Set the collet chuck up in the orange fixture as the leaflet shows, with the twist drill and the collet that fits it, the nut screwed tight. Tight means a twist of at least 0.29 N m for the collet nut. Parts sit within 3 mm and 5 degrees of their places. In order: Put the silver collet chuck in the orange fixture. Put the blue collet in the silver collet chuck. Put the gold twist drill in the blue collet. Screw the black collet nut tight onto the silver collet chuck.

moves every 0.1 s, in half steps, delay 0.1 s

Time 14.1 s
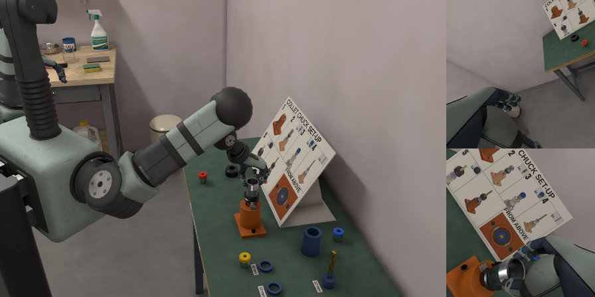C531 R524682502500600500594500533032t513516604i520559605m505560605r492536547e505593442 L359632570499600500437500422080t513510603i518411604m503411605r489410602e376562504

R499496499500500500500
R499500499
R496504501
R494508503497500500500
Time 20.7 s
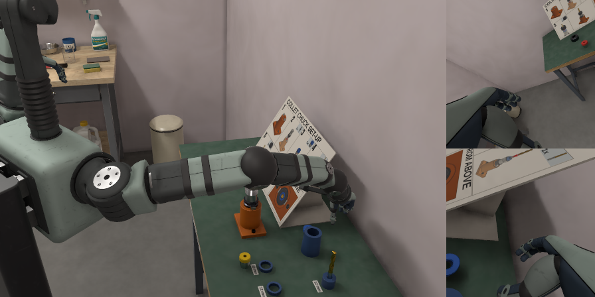C531 R585699487504600497565500576052t513506605i520571605m505571606r492534555e518619429 L359632570499600501437500422080t513510603i518411604m503411605r489410602e376562504

R419522515477542483500
R429536517479538484500
R458548511487522490500
R482548504496508496500
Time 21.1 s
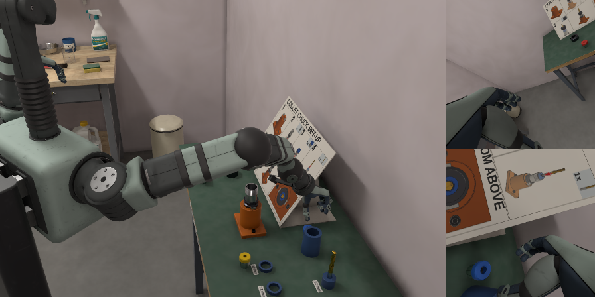C531 R568703490513596477586500551052t513506605i520571605m505571606r492534555e515614440 L359632570499600501437500422080t513510603i518411604m503411605r489410602e376562504

R496532496
hold
hold
hold
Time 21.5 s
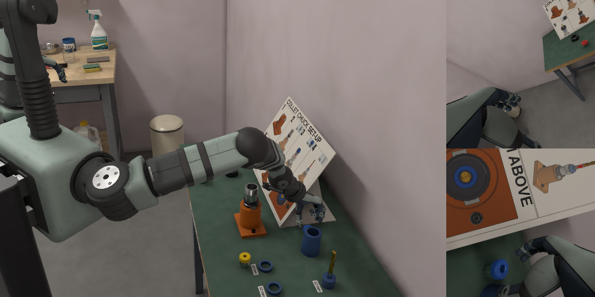C531 R567709490514596476587500550052t513506605i520571605m505571606r492534555e516617442 L359632570499600501437500422080t513510603i518411604m503411605r489410602e376562504

R494512506t500502500i500499500m500498500
R494528508t500505500i500495500m500495500
R496532504
R497526500t500505500i500495500m500495500
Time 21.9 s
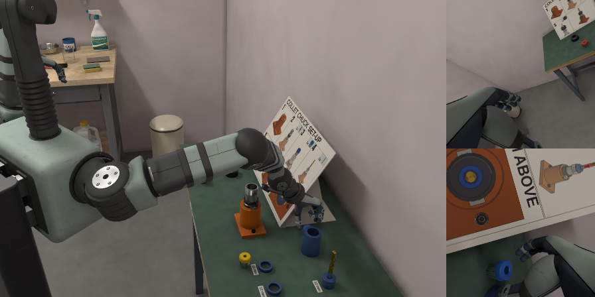C531 R567712491514596476587500550049t513508605i520570605m505569606r492534555e516618444 L359632570500600501437500422080t513510603i518411604m503411605r489410602e376562504

R497514497t500504500i500495500m500494500
Rt500504500i500495500
Rt500504500i500495500m500494500
Rt500504500i500494500m500494500
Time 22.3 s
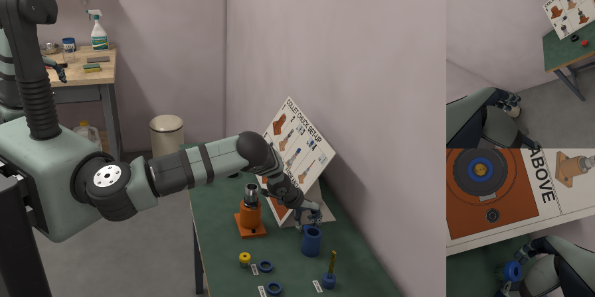C531 R566716491514596476587500550037t513513605i520564605m505563606r492534555e516621445 L359632570499600501437500422080t513510603i518411604m503411605r489410602e376562504

Rt500504500i500495500m500494500
Rt500504500i500494500m500499500
Rt500505500i500494500
Rt500499500i500494500
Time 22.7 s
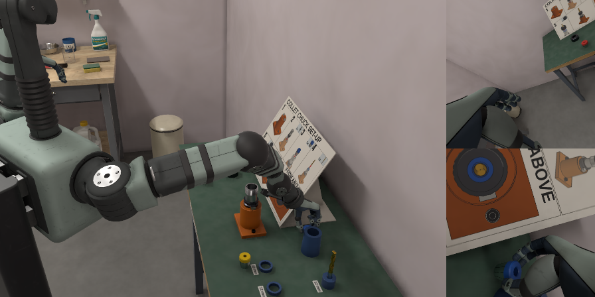C531 R567716491514596476587500550028t513517605i520557606m505558606r492534555e516621445 L359632570499600501437500422080t513510603i518411604m503411605r489410602e376562504

Rt500504499i500498499m500495498
Rt501511498i499495498m500492498r500500498
Rt502519495i499493497m500491497
Rr500500497
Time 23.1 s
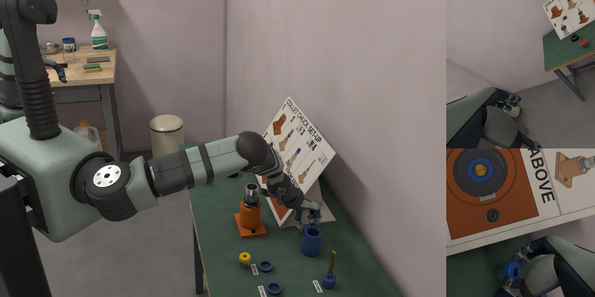C531 R566716491514596476587500550025t513518605i520555605m505557605r492534554e516621445 L359632570499600501437500422080t513510603i518411604m503411605r489410602e376562504

Rt501518495i499491498m500491497
Rm500490497r500500498
R499500499r500500498
Ri498491497r500500498
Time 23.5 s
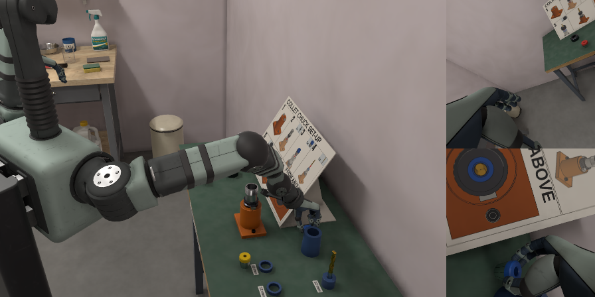C531 R566716491514596476587500550024t513520604i521555606m505557606r492534552e516621445 L359632570499600501437500422080t513510603i518411604m503411605r489410602e376562504

hold
Rr500500498
R497486497
R497462497
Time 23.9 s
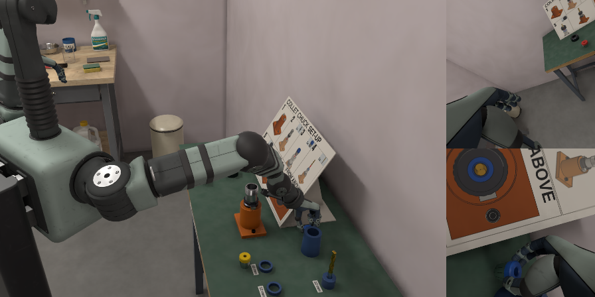C531 R567716491514596476587500550024t513519604i520555605m505557606r492534550e516621445 L359632570500600501437500422080t513510603i518411604m503411605r489410602e376562504

R494432500r500501499
R487408501500498500500e495452475
R472400505500496500500
R450404512500492500500
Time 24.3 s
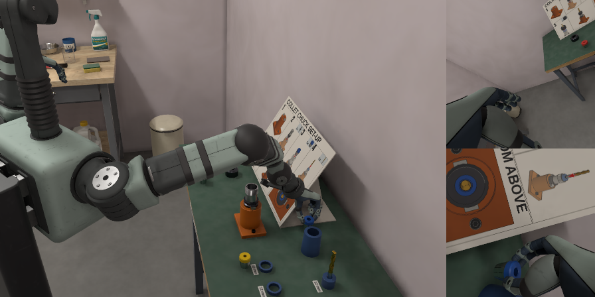C531 R565701491514596476586500551024t513519604i520555605m505557606r492535548e514610439 L359632570499600501437500422080t513510603i518411604m503411605r489410602e376562504

R432416517500490500500m500490496r500501499
R421426519500488500500
R416432521500486500500
R415432522500486500500
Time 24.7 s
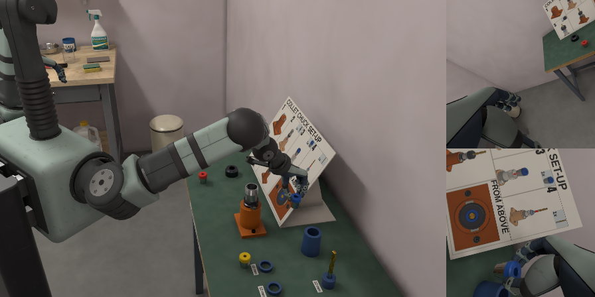C531 R553686495516596478582500557024t513519604i520555605m506557606r492536547e511601436 L359632570499600501437500422080t513510603i518411604m503411605r489410602e376562504

R414432521500486500500
R415432519499486501500e473460501
R418452519499486501500
R424484519500486500500
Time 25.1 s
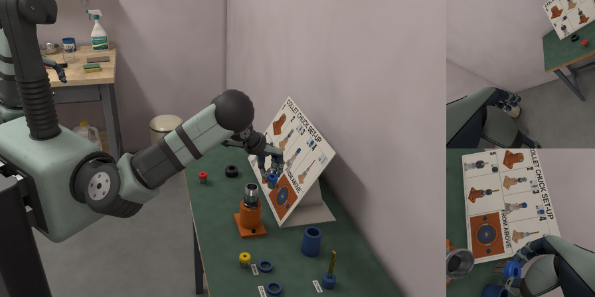C531 R535672499518596479576500565024t513519604i520555605m506557606r492536547e505591435 L359632570499600500437500422080t513510603i518411604m503411605r489410602e376562504

R443514514500490500500
R472532505
R492532500
hold
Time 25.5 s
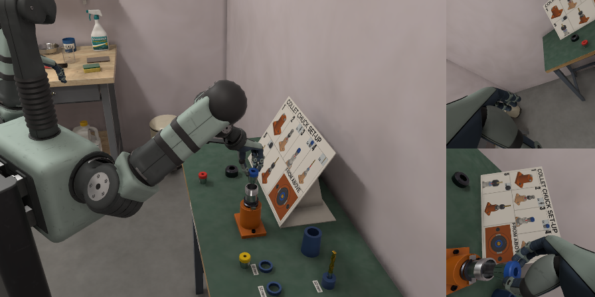C531 R523673503520596481571500571024t513519604i520555605m506557606r492536547e503589439 L358632570500600500437500422080t513510603i518411604m503411605r489410602e376562504

hold
R497498497
hold
R496506501
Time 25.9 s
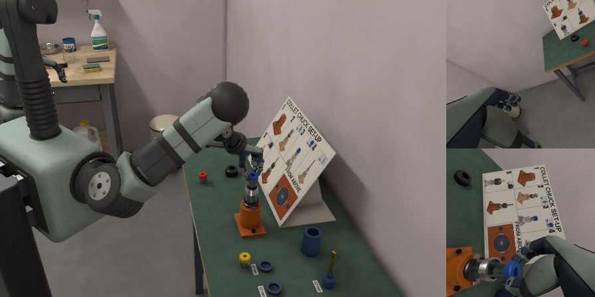C531 R523675503519596481571500571024t513519604i520555605m506557606r492536547e503590440 L359632570499600501437500422080t513510603i518411604m503411605r489410602e376562504

R494520506497500500500
R496530507
R497532503497500500500
R499526499t502518496i499492498m499490496
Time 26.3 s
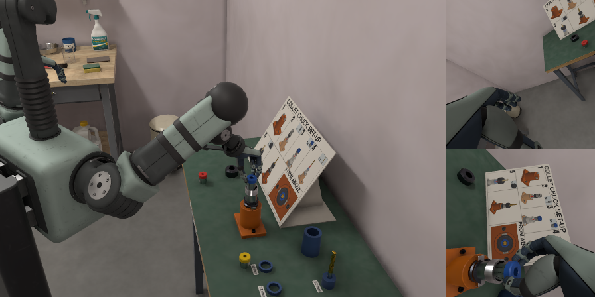C531 R522679504519596479571501571024t513519604i520555605m506557606r492536547e503592444 L359632570500600501437500422080t513510603i518411604m503411605r489410602e376562504

R499518496
R497510497
hold
hold
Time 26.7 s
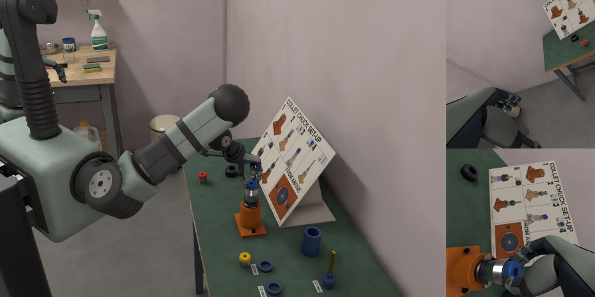C531 R522684504519596479571501571024t513519605i520555605m505557606r492536547e504594446 L359632570499600501437500422080t513510603i518411604m503411605r489410602e376562504

hold
R499500499500498500500t501509498i499496499m500495498
R497500497500496500500t500499500i500500501m500499500
R497498497i500501500m500501500
